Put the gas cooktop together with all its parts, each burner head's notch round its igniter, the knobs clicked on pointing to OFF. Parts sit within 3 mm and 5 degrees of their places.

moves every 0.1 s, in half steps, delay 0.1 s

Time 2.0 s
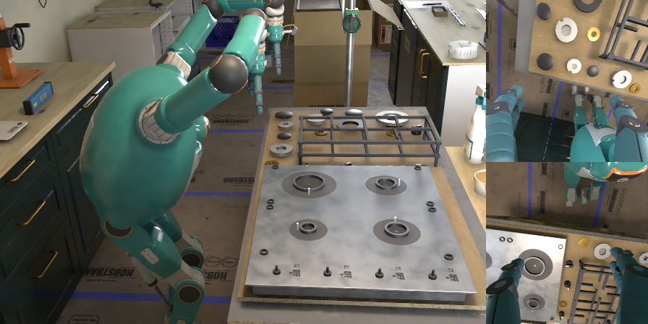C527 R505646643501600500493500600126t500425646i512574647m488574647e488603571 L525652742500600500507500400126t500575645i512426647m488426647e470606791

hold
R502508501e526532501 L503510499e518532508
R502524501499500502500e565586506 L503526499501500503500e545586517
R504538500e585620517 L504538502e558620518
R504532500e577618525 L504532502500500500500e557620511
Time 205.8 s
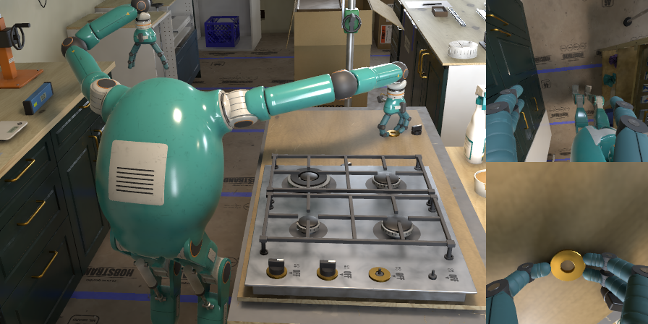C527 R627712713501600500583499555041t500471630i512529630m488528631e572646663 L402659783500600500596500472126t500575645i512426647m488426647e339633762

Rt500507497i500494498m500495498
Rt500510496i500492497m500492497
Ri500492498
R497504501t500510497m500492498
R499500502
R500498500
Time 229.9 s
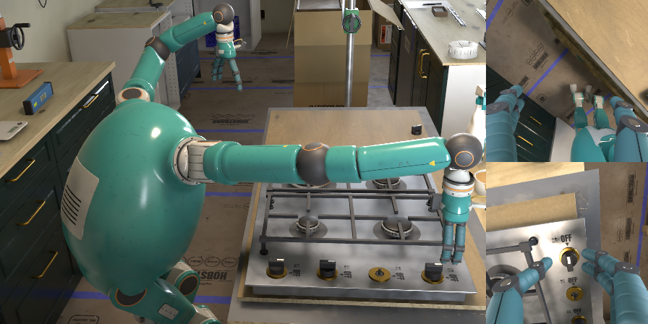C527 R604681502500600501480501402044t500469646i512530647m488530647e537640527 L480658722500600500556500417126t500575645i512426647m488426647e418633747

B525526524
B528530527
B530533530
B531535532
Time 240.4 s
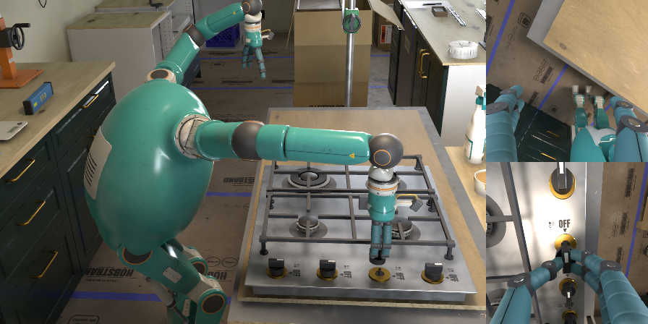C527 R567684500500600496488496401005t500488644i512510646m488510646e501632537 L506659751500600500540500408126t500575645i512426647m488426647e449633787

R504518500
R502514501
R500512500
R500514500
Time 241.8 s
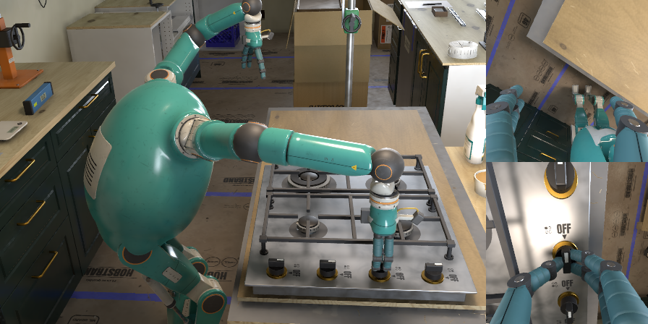C527 R568691500501600495488496401005t500488644i512510646m488510646e501632536 L505659751500600500540500408126t500575645i512426647m488426647e449633787

R500530500
R501534498t500536475i500471483m500470483
R501534498
hold
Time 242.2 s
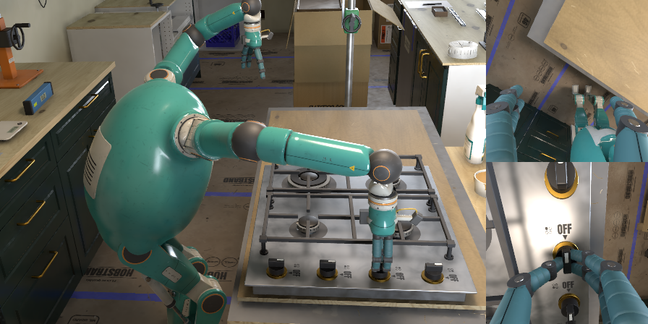C527 R568692501502600495487496401005t500488644i512511646m488511646e501632536 L505659752500600500540500408126t500575645i512426647m488426647e449633787

hold
R501524498
R501514498
R501504498
R499496497
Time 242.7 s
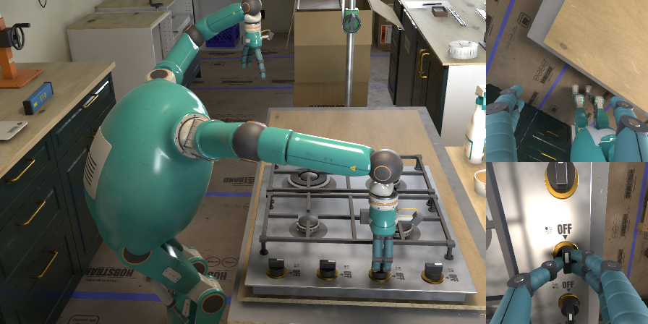C527 R568692500501600496488496401005t500488644i512511646m488511646e501632536 L505659751500600500540500408126t500575645i512426647m488426647e449633787

R499494497499500502500
hold
hold
R498498499t500528483i500477488m500477488
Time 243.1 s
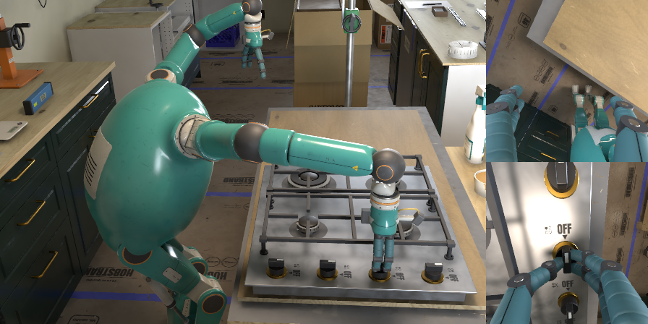C527 R568691500499600495488495401005t500488644i512511646m488511646e501632536 L506659751500600500540500408126t500575645i512426647m488426647e449633787

Rt500510496i500492497m500492497
Rt500499500i500501500m500501500
R500494500t500498500i500502500m500502500
R500482500t500498500i500503500m500503500
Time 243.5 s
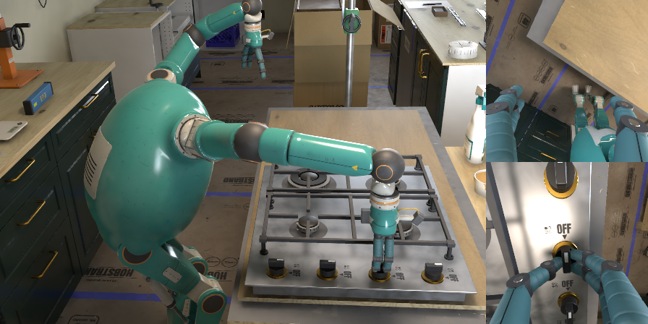C527 R568691500500600495488495401011t500485645i512513646m488513647e501632536 L506659751500600500540500408126t500575645i512426647m488426647e449633787

R499468502t500497500i500504500m500504500
R493450519t500487500i500513500m500513500
R486438540503500499500t500479500i500520500m500520500
R477432558504500500500t500475500i500525500m500526500
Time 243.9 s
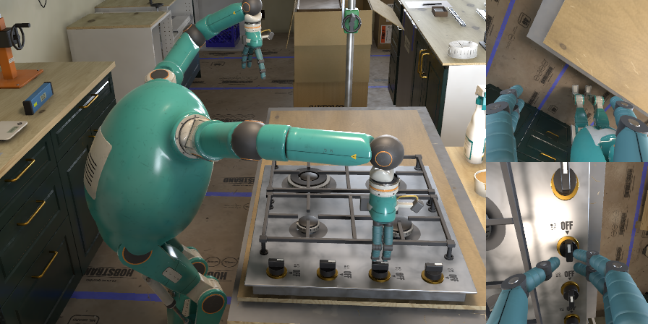C527 R566681504500600496488496401034t500473645i512524647m488524647e498629536 L506659751500600500540500408126t500575645i512426647m488426647e449633787

R472430571504500500500t500483500i500519500m500519500
R471434577504500500500
R472442575505500498500
R477458558504500500500e472492498
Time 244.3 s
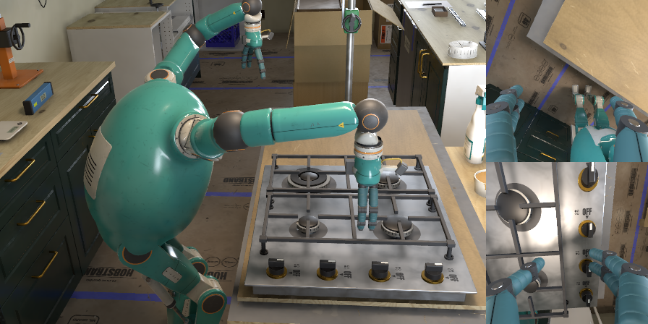C527 R560666520501600498488499401068t500457645i512542647m488542647e488623536 L506659751500600500540500408126t500575645i512426647m488426647e449633787

R484472539504500500500
R493488519
R497496505502500501500
hold
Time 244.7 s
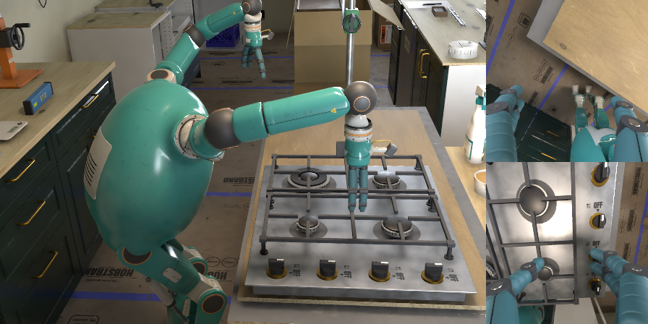C527 R558663526501600500488500401069t500456645i512543647m488542647e485623536 L506659751500600500540500408126t500575645i512426647m488426647e449633786

hold
hold
hold
hold
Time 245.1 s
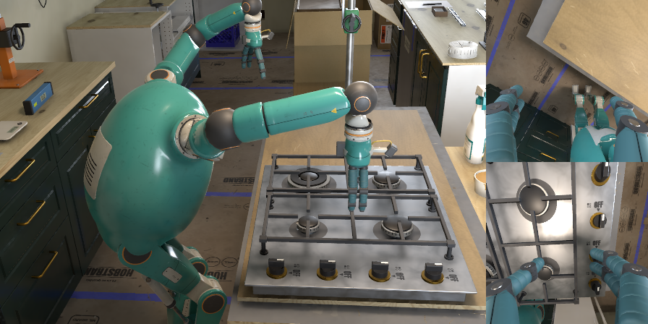C527 R558663526501600500488500401069t500456645i512543647m488542647e486623536 L506659751500600500540500408126t500575645i512426647m488426647e449633786

hold
hold
hold
hold
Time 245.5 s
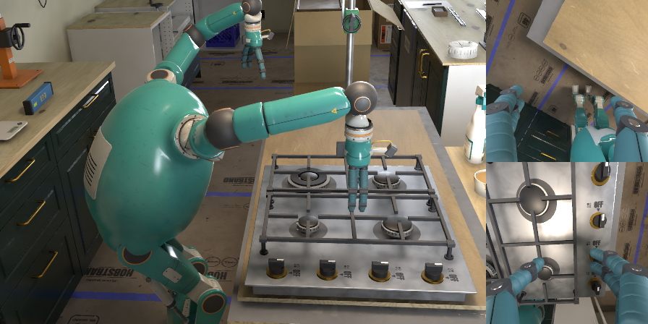C527 R558663526501600500488500401069t500456645i512543647m488542647e486623536 L506659751500600500540500408126t500575645i512426647m488426647e449633787

done
